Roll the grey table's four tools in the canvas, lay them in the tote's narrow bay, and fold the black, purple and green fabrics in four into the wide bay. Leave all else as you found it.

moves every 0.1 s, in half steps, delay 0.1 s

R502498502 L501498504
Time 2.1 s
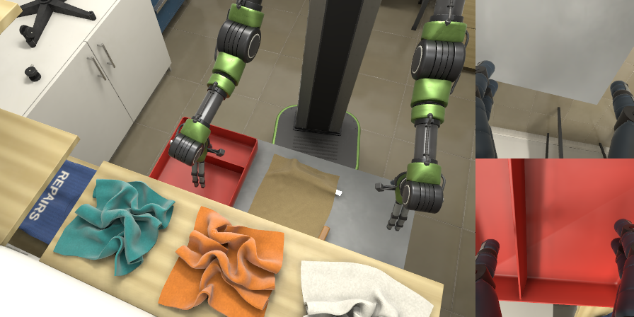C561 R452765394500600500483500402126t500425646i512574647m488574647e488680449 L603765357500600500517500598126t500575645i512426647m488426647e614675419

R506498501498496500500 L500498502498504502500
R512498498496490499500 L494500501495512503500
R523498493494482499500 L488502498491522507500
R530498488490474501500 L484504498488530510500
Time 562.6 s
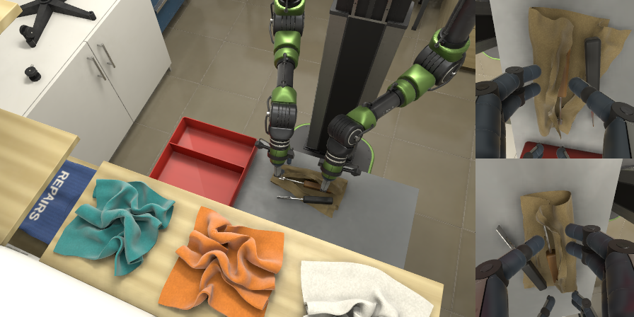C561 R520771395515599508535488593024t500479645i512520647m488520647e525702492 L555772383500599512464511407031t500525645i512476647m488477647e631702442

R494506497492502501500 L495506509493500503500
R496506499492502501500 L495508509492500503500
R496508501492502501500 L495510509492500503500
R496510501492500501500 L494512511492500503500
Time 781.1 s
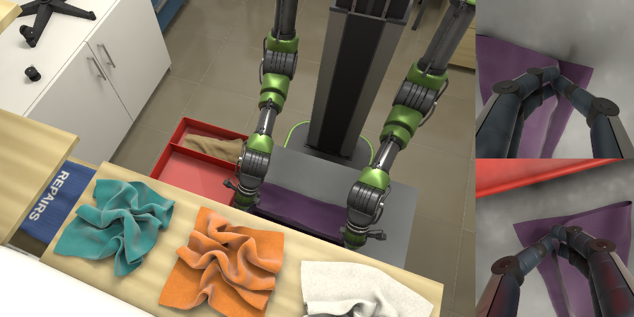C561 R490780361504599511548488587000t500495646i512504648m488505647e518710455 L567780331505599510478511403000t500506646i512496647m488496648e613710418

R485530463508500497500 L487530464508500497500
R490522472506500499500 L490522472506500499500
R494512483 L492512485
hold
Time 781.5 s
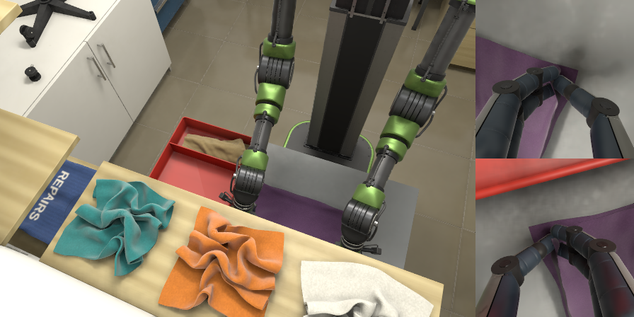C561 R487785355506598517548483586000t500495646i512504648m488505647e514704443 L565785325506599516478517404000t500506646i512496647m488496648e607705407

L500498500
L502498502
hold
hold
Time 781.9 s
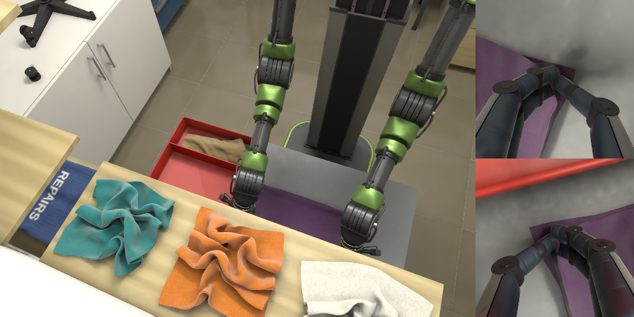C561 R487786354506598516548483586000t500495646i512504648m488505647e514704441 L564785325506599516478517404000t500506646i512496647m488496648e606704405

R498502498502500498500t500515492i500486494m500489495 L500502498502500498500t500484492i500512494m500515493
R495504495505498497500t500517491i500485493m500487494 L501506494507502497500t500482490i500514493m500516491
R493506493505496497500t500515492i500487494m500489495 L499506492504504499500t500484492i500512494m500514493
R495506493498498500500t500508496i500492496m500493497 L499506492498504502500t500491495i500507496m500509495
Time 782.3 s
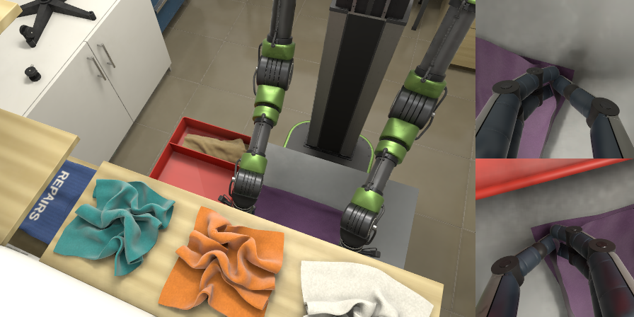C561 R487786354507598518547481586000t500496646i512504648m488505647e513703439 L564786324507598518477519405000t500506646i512496647m488496648e605703404

R495504495492498503500t500494499i500505498m500504499 L499506492491502505500t500504499i500495499m500496498
R495502495483500506500t500492500i500507499m500506500 L499502492485500506500t500507500i500493500m500494499
R495498493481500507500t500491500i500509499m500507500 L499498490481500507500t500507500i500492500m500492499
R494498489481500507500t500491500i500509500m500507500 L498498490481500507500t500508500i500492500m500492500
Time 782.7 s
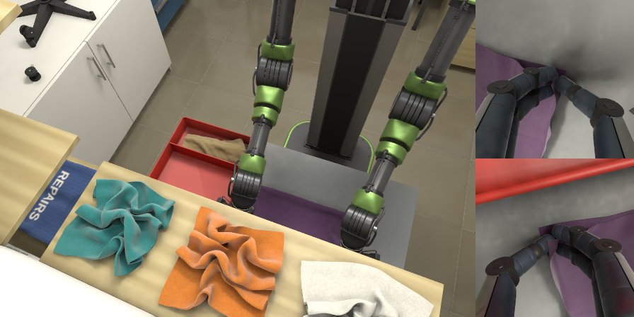C561 R486787352505599513547487587001t500490645i512508646m488509646e513703440 L564787322505599513476513404001t500510646i512492646m488492647e605703404

R494496483483500508500t500492500i500509500m500508500 L496496485483500506500t500507500i500492500m500492500
R494498485485500506500t500495500i500505500m500505500 L496498485483500506500i500495500m500495500
R494496487483500506500t500493500i500508500m500508500 L496494485483500506500t500507500i500493500m500493500
R495492491483500506500t500497500i500503500m500503500 L498492490483500506500t500504500i500497500m500497500
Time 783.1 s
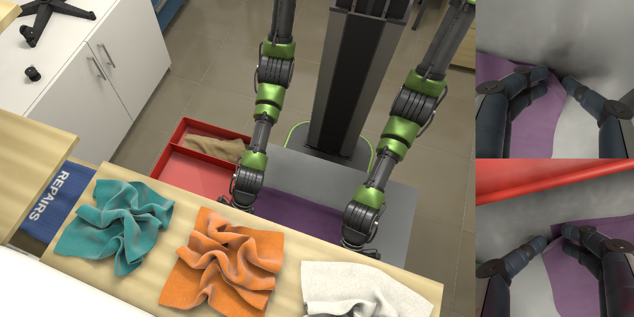C561 R484787349501600503547497588017t500482645i512516646m488516646e514704443 L563787319501600502475502403016t500517646i512484646m488484647e607704407

R497484493485500506500t500493500i500507500m500508500 L499484494485500506500t500507500i500492500m500492500
R498476498487500506500t500498500i500502500m500502500 L499476496487500506500t500502500i500497500m500497500
R500464500489500504500t500495500i500506500m500506500 L500464500489500504500t500506500i500494500m500493500
R501454506492500503500 L503454505492500503500i500496500
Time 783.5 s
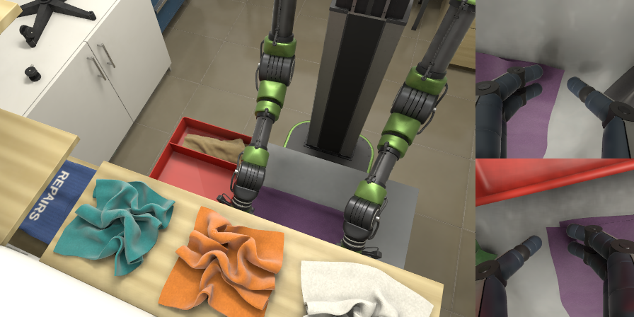C561 R484784347497600494547507588028t500476646i512522646m488522646e515706447 L562784317497600493475492403028t500523646i512478646m488478647e609706410

R503458507t500497500 L503458508
R503474507
L501490504
hold
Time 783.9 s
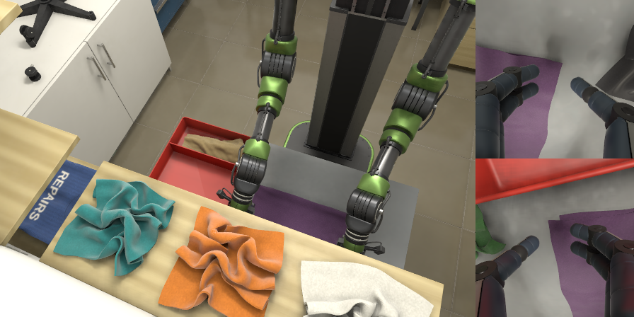C561 R484778348496600491547510588035t500473646i512526646m488525646e516708451 L563778318497599490476489404036t500527646i512474647m488474647e611708414

R500498500
hold
hold
hold
R502496502 L501496504
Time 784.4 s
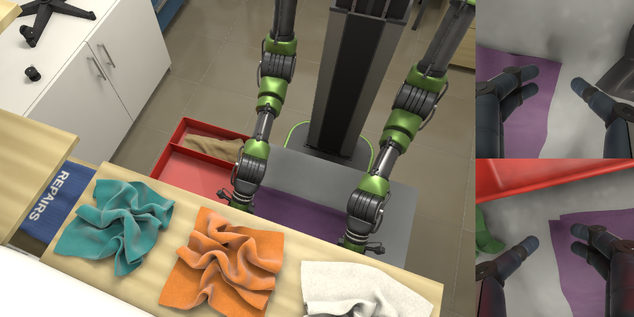C561 R484778348496600491547510588035t500473646i512526646m488526646e516708451 L563778318497599490476490404036t500527646i512474647m488474647e611708414

hold
hold
R500498502
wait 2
R507498507 L499500510
R516500515 L497500520
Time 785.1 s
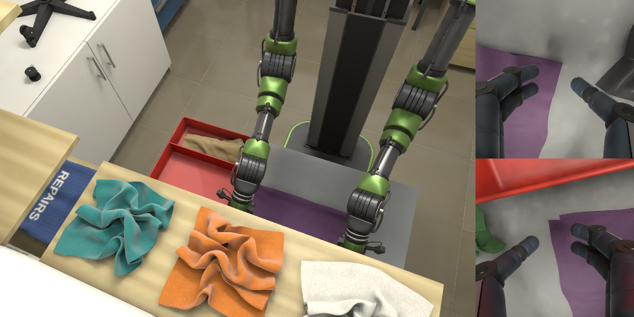C561 R484778348496600491547510588035t500473646i512526646m488526646e516708451 L563778318497599490476490404036t500527646i512474647m488474647e611708415

R527502522502498500500 L497500534502502500500
R534502529 L496500542502502498500
R536500532502496498500 L495500546502502498500
R536502532502498498500 L495502546504502499500
